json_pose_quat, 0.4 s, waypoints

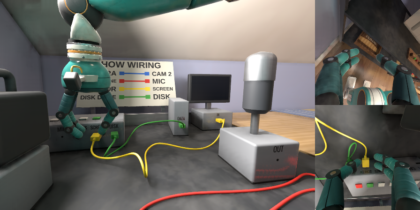R 521 -2 845, 17 0 -99, 15 99 3, 29, tips 0 -23 145, 12 23 146, -12 23 146. L 237 236 547, 68 -18 -72, 23 -87 44, 40, tips 0 29 145, 12 -28 146, -12 -28 146. Base. Camera 178 -33 938, 93 -35 -12, -35 -94 0
{"right": {"position": [0.521, -0.002, 0.845], "rotation": [0.086, 0.074, 0.994, 0.007], "gripper": 0.029, "thumb": [0.000, -0.023, 0.145], "index": [0.012, 0.023, 0.146], "middle": [-0.012, 0.023, 0.146]}, "left": {"position": [0.237, 0.236, 0.547], "rotation": [0.169, 0.906, 0.191, 0.337], "gripper": 0.040, "thumb": [0.000, 0.029, 0.145], "index": [0.012, -0.028, 0.146], "middle": [-0.012, -0.028, 0.146]}, "base": [0.000, 0.000, 0.000]}

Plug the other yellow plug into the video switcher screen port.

{"right": {"position": [0.536, -0.009, 0.828], "rotation": [0.072, 0.077, 0.994, -0.003], "gripper": 0.022, "thumb": [0.000, -0.018, 0.144], "index": [0.012, 0.018, 0.146], "middle": [-0.012, 0.018, 0.145]}, "left": {"index": [0.012, -0.027, 0.146], "middle": [-0.012, -0.028, 0.147]}}
